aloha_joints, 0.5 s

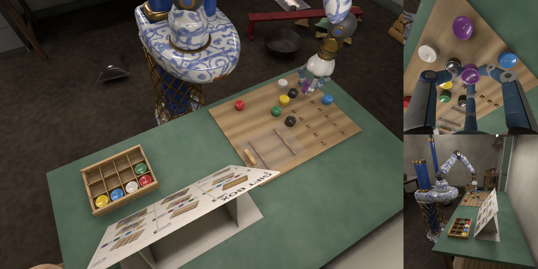R joints -62 46 -22 102 25 37 16, 395 335 849, 2 0 -100, 99 17 2, 33, tips 0 -25 146, 21 12 146, -20 12 146. Torso joints 567. Base. Camera 749 -318 1511, -46 25 -85, 47 88 0
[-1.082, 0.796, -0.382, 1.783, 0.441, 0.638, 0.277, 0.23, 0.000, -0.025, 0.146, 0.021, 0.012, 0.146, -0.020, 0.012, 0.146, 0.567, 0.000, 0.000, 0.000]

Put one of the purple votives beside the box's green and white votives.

[-0.896, 0.625, -0.385, 2.089, 0.460, 0.506, 0.031, 0.13, 0.000, -0.013, 0.141, 0.004, 0.002, 0.138, -0.004, 0.002, 0.138, 0.568, 0.000, 0.000, 0.000]
